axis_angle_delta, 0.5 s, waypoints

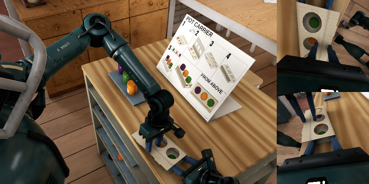R 502 70 16, -29 84 -47, 94 33 0, 46. L 435 145 44, -9 -3 -100, -94 -32 9, 33. Camera 226 -325 769, 23 70 -68, 95 -30 0

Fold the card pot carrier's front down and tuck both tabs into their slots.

right position: -0.2 -0.2 -1.7; rotation: -0.74 -0.12 0.66 3.0
left position: -0.4 -0.2 -1.5; rotation: -0.32 0.87 0.38 7.1; gripper: 2.4
